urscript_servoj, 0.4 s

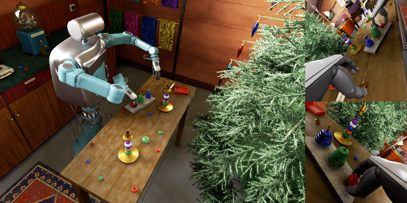R joints 83 7 -111 115 41 -102 133, 378 -14 49, 0 0 -100, 94 -33 0, 34, tips 15 21 124, 24 70 125, 6 70 126. L joints 64 70 -69 95 102 -51 -40, 485 338 101, 0 0 -100, -59 81 0, 54, tips 15 -12 124, 24 -81 125, 7 -81 125. Torso joints 321. Base. Camera 704 -1074 1010, -12 76 -64, 98 21 6
servoj([1.4540, 0.1242, -1.9311, 2.0041, 0.7143, -1.7717, 2.3214]) # right
rq_move(165) # right
set_thumb([0.015, 0.021, 0.124]) # right
set_index([0.024, 0.070, 0.125]) # right
set_middle([0.006, 0.070, 0.126]) # right
servoj([1.1243, 1.2285, -1.1991, 1.6623, 1.7757, -0.8931, -0.7006]) # left
rq_move(112) # left
set_thumb([0.015, -0.012, 0.124]) # left
set_index([0.024, -0.081, 0.125]) # left
set_middle([0.007, -0.081, 0.125]) # left
set_torso([0.321])
set_base([0.000, 0.000, 0.0000])

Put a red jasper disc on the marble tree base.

servoj([1.4588, 0.1258, -1.9237, 2.0116, 0.7207, -1.7788, 2.3201]) # right
rq_move(147) # right
set_thumb([0.015, 0.017, 0.124]) # right
set_index([0.024, 0.073, 0.125]) # right
set_middle([0.006, 0.073, 0.126]) # right
servoj([1.1824, 0.9378, -1.1940, 1.4882, 1.7682, -1.0536, -0.8816]) # left
rq_move(111) # left
set_middle([0.007, -0.082, 0.125]) # left
